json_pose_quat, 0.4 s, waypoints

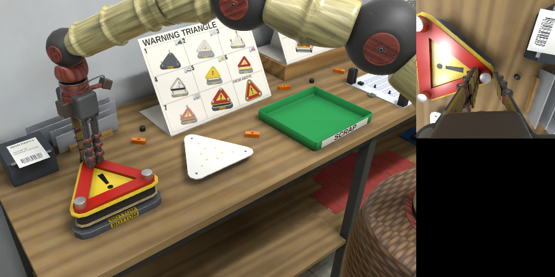R 728 412 96, 0 0 -100, 98 21 -1, 33. Base. Camera -140 688 709, 67 -50 -55, -60 -80 -1
{"arm": {"position": [0.728, 0.412, 0.096], "rotation": [0.001, -0.629, -0.778, 0.003], "gripper": 0.033}, "base": [0.000, 0.000, 0.000]}

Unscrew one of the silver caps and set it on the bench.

{"arm": {"position": [0.727, 0.413, 0.096], "rotation": [0.002, -0.909, -0.416, 0.003]}}
